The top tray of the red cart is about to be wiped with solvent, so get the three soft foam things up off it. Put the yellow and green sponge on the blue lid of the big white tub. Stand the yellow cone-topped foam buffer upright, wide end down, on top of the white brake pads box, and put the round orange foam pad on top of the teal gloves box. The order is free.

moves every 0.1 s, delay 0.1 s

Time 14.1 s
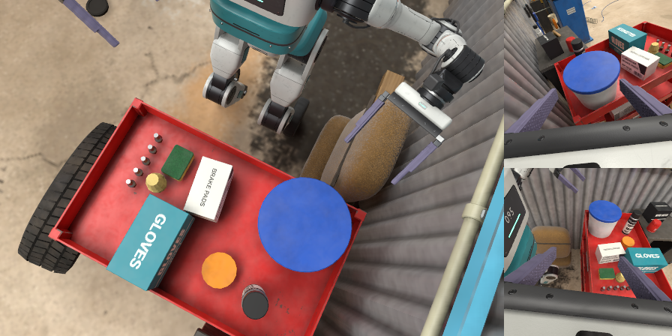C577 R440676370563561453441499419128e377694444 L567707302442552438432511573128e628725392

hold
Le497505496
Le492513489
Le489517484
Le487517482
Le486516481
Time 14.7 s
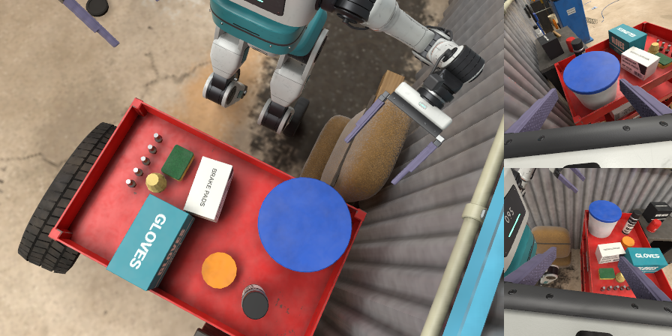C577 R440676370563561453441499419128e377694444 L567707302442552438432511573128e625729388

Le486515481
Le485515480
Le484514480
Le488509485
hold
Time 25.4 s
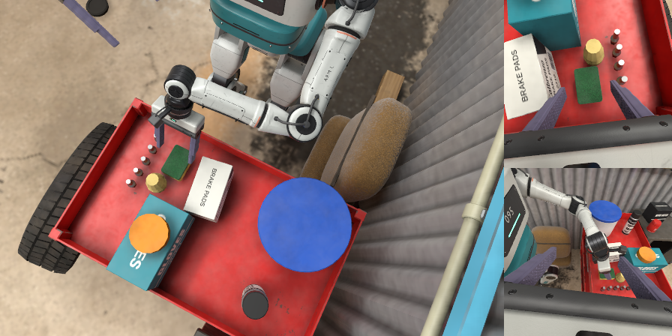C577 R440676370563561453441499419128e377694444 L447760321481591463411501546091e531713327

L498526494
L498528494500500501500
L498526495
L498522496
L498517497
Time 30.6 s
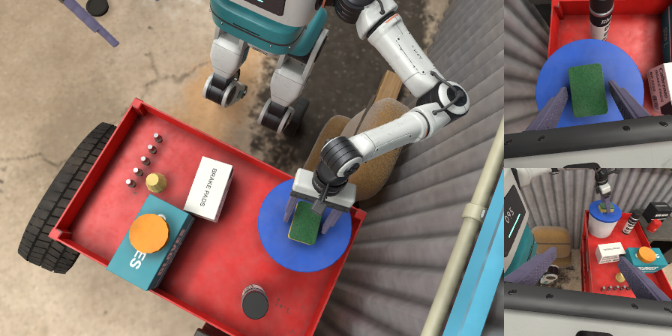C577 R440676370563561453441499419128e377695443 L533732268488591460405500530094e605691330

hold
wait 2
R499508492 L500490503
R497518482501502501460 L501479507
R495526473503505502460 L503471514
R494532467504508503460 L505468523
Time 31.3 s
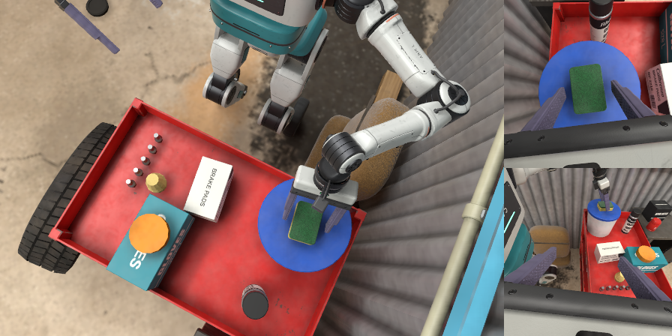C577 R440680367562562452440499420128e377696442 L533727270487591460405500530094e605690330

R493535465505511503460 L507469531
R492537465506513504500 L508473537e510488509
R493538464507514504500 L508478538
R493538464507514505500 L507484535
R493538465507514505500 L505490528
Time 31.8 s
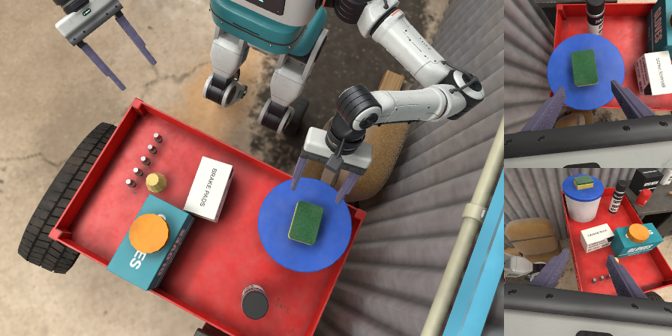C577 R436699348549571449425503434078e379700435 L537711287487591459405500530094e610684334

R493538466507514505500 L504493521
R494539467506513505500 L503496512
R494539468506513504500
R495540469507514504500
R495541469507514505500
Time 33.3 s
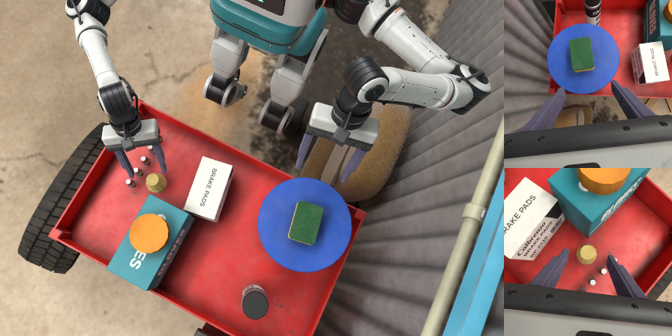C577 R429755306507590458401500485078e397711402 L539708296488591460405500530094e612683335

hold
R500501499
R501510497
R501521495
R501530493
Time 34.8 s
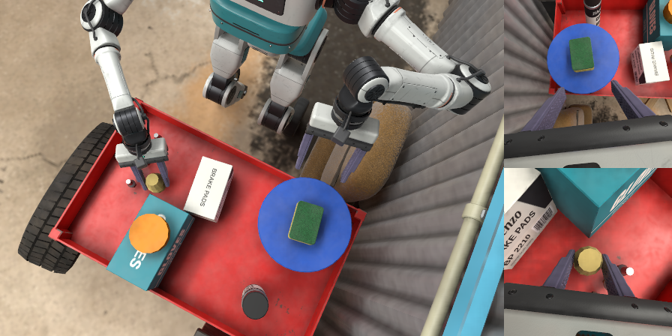C577 R430777301506590458401500484048e403719401 L539708296488591460405500530094e612683335

hold
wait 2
R502492501
R505483502
R507473503
R509468504
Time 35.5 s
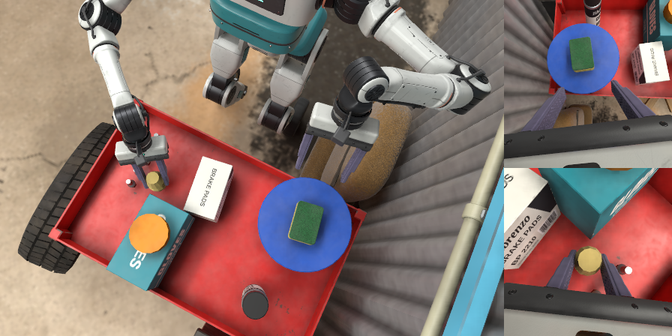C577 R432772302506590458401500484048e402718400 L539708296488591460405500530094e612683335

R509469504
R508474504
R504485502
hold
R500500500
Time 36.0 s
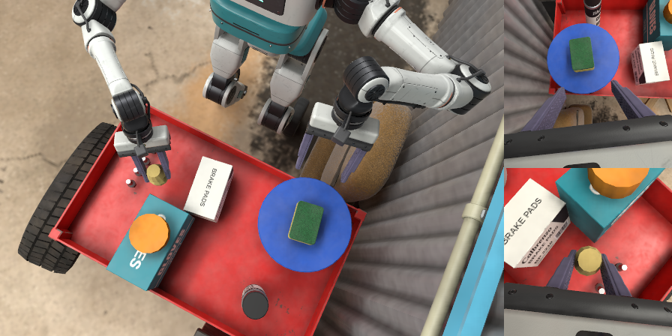C577 R435759303506590458401499484047e400712399 L540708296488591460405500530094e612683335

hold
R502498499
R508492498
R517485496
R530482493
R541483490
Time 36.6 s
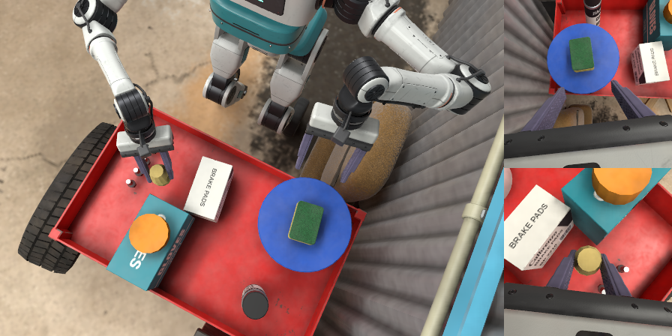C577 R439755302506590458401500484047e402711396 L539708296488591460405500530094e612683335

R545485489
R544487490
R540491491499500499500
R535495492
R528501494
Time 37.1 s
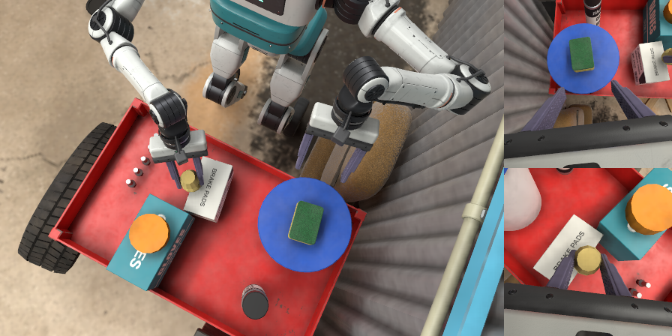C577 R462748296507590458401500484047e416706384 L539708296488591460405500530094e612683335

R521507495
R511511497
R504510499
R500506500
hold
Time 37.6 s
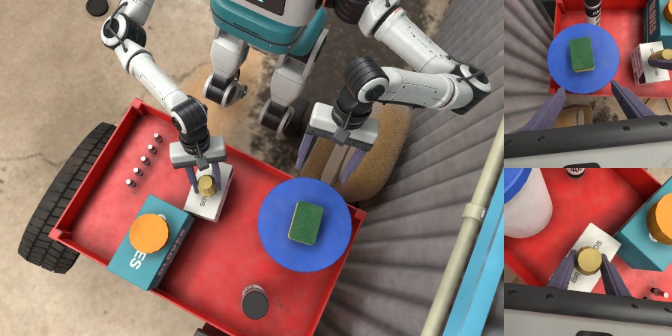C577 R471751294507590457401500485047e422707381 L539708296488591460405500530094e612683335

hold
hold
R500500500500500500538
hold
hold
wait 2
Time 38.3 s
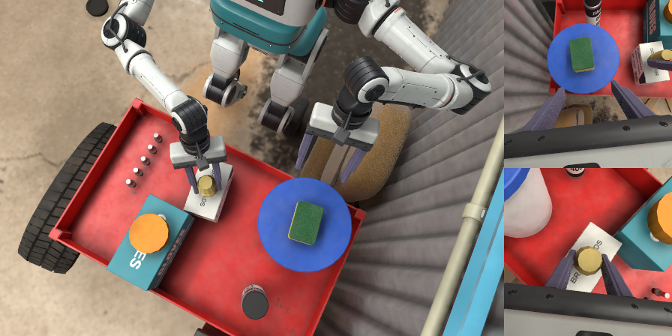C577 R471752294507590457401500485061e422707381 L539708296488591460405500530094e612683336

hold
hold
hold
R500495501
R499485503
R498473507
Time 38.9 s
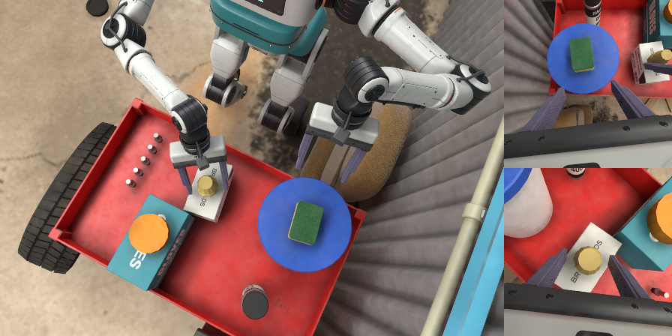C577 R471750294507590457401500484085e422707381 L539708296488591460405500530094e612683335

R498463512
R498458518
R496456524e490484501
R496460529e489488503
R495467532
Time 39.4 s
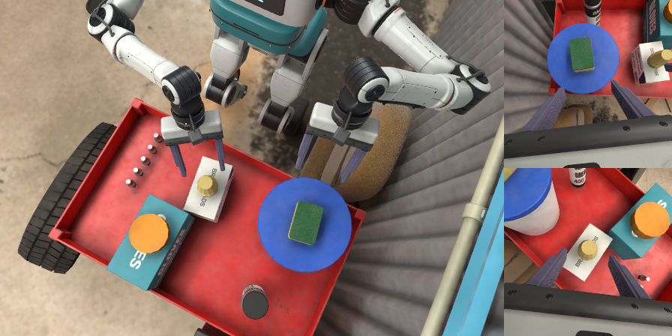C577 R470731302507590457401500485085e417699382 L540708296488591460405500530094e612683335

R495476530
R496484525
R498491517e492492504
R499497508e494493503
hold
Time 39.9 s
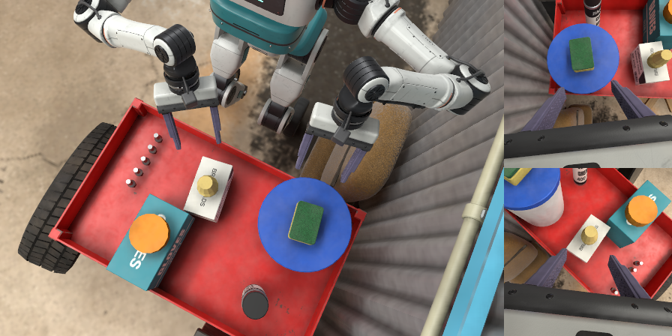C577 R468718317507590457401500485085e411695385 L539708296488591460405500530094e612683335

hold
hold
hold
hold
hold
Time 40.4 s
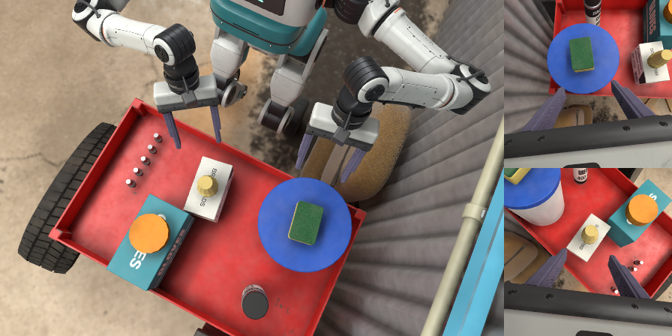C577 R468719317507590457401500484085e410694385 L539708296488591460405500530094e612683335

hold
hold
hold
hold
hold
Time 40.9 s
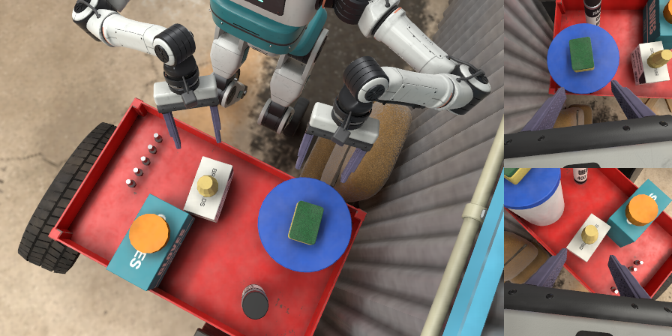C577 R468719317507590457401500484085e410694385 L539708296488591460405500530094e612683335

done
